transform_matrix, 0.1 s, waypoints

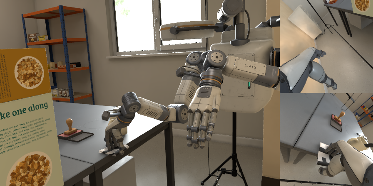R 456 -386 756, 0 2 -100, -25 -97 -2, 56, tips 15 11 125, 21 83 126, 4 82 125, -12 83 121, -28 85 109. L 531 -16 891, 0 0 -100, -100 0 0, 96, tips 15 12 123, 21 -106 124, 4 -106 125, -13 -107 122, -28 -104 102. Camera 1153 202 1136, -82 -54 -17, -54 84 -7
right matrix: 0.969 -0.248 0.003 0.456 -0.248 -0.968 0.025 -0.386 -0.003 -0.025 -1.000 0.756; gripper: 0.056; thumb: 0.015 0.011 0.125; index: 0.021 0.083 0.126; middle: 0.004 0.082 0.125; ring: -0.012 0.083 0.121; little: -0.028 0.085 0.109
left matrix: 0.001 -1.000 0.000 0.531 -1.000 -0.001 0.000 -0.016 0.000 0.000 -1.000 0.891; gripper: 0.096; thumb: 0.015 0.012 0.123; index: 0.021 -0.106 0.124; middle: 0.004 -0.106 0.125; ring: -0.013 -0.107 0.122; little: -0.028 -0.104 0.102

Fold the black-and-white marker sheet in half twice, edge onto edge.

right matrix: 0.969 -0.232 -0.089 0.455 -0.232 -0.973 0.016 -0.385 -0.090 0.005 -0.996 0.753; thumb: 0.015 0.012 0.125; index: 0.021 0.082 0.126; middle: 0.004 0.081 0.126; little: -0.027 0.084 0.109
